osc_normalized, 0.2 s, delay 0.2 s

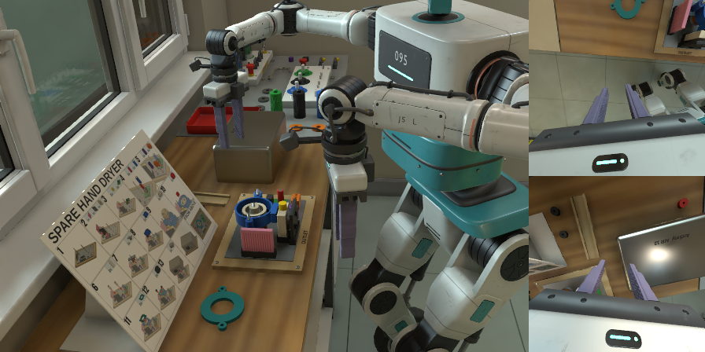R 452 -320 144, 1 0 -100, -78 -63 -1, 55. L 399 271 197, 0 0 -100, -26 -97 0, 40. Base. Camera 712 955 764, -22 -84 -50, -95 30 -8

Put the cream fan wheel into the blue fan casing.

[-0.024, -0.292, -0.003, -0.008, -0.003, 0.038, 0.14, 0.000, 0.000, 0.000, 0.000, 0.000, 0.000, 0.37, 0.000, 0.000, 0.000]
